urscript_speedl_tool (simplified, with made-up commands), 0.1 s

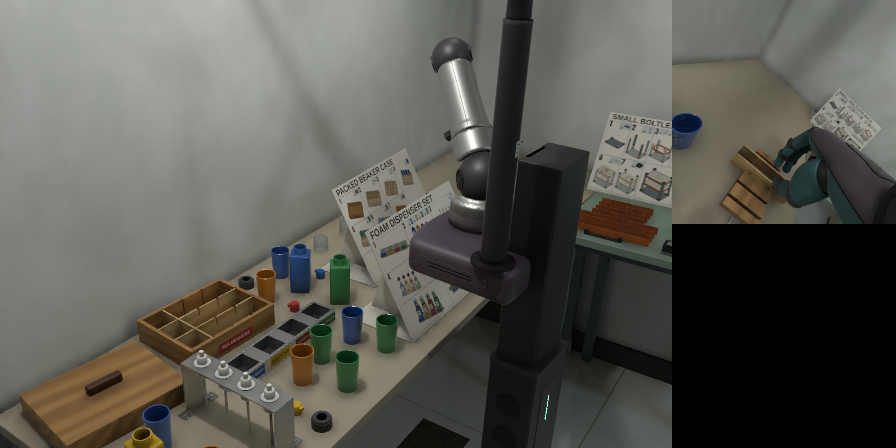R 463 828 2065, 6 99 9, 50 -11 86, 11, tips 15 34 124, 24 60 125, 6 60 125, -10 40 66, -22 39 60. Base. Camera 1026, 0 43 90, 100 0 0

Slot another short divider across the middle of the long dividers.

speedl(in_tool([-0.050, 0.098, 0.208, -0.04, -0.09, 0.21]), a=5)
rq_move(225)
set_thumb([0.000, 0.000, 0.000])
set_index([0.000, 0.000, 0.000])
set_middle([0.000, 0.000, 0.000])
set_ring([0.000, 0.000, 0.000])
set_little([0.000, 0.000, 0.000])
set_base([0.000, 0.000, 0.00])
